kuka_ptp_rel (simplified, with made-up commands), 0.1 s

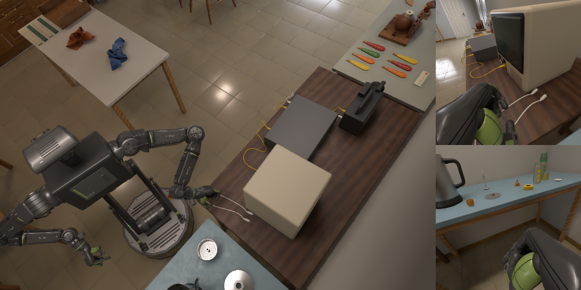R joints -37 65 -33 133 -44 -44 145, 260 -216 40, 34 56 -75, 85 -52 0, 0, tips 21 44 80, 17 48 124, 6 44 75, -10 41 66, -22 39 60. L joints 29 64 -56 125 16 -106 157, 403 385 117, 50 5 -87, 10 -100 0, 11, tips 17 -28 106, 17 -66 108, 7 -43 74, -10 -40 66, -21 -39 60. Torso joints 467. Base. Camera 870 298 1501, -46 19 -87, 59 80 -14

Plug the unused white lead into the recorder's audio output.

L: PTP_REL {A1 1.51, A2 -3.31, A3 0.04, A4 -5.25, A5 -0.54, A6 -0.79, A7 -1.05}
